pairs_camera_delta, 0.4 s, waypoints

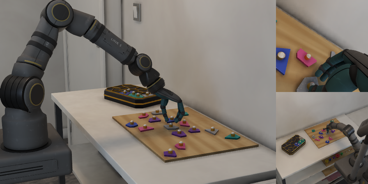R 116 91 1571, 1 97 25, 99 2 -11, 19, tips 13 23 105, 18 53 105, 3 55 106. Base. Camera 513, -1 -97 -24

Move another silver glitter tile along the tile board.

position x=+68 y=-28 z=-31 rotation rx=+0.1 ry=+15.6 rz=+3.9 grip=-1 thumb thumb_x=+0 thumb_y=+1 thumb_z=+0 index index_x=+0 index_y=+0 index_z=+0 middle middle_x=+0 middle_y=-1 middle_z=+0 | base forward=+0 left=+0 turn_left=+0.0
